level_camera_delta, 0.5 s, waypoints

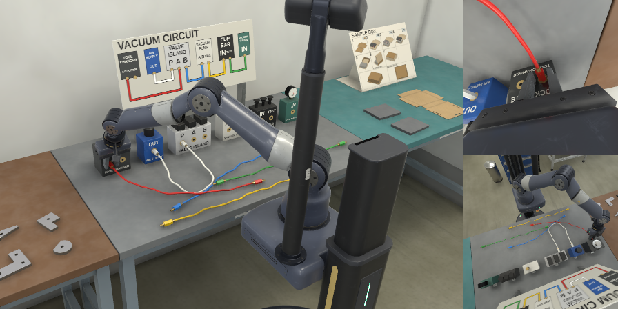R -391 950 1489, -21 92 32, -84 0 -55, 27. Base. Camera 1867, 2 52 86, 100 -4 0

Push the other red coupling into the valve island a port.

R507481491500500500501 B500500501
